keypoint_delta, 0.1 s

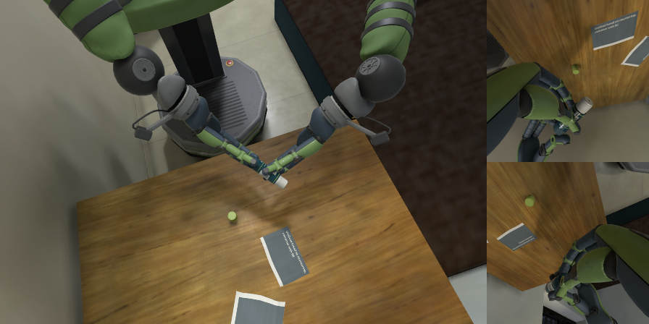R -33 476 193, 79 24 -56, -3 93 36, 22, tips 15 21 147, 23 59 144, 6 58 144. L 3 484 173, -83 -1 -55, 11 -98 -16, 20, tips 16 -26 147, 23 -61 144, 6 -61 144. Camera 720, -9 93 37, 100 10 0

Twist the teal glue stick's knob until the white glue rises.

R500500499500514507500486495t500508501i499493498m500496499 L500500500498515502502485498t503470497i497522491m500512495
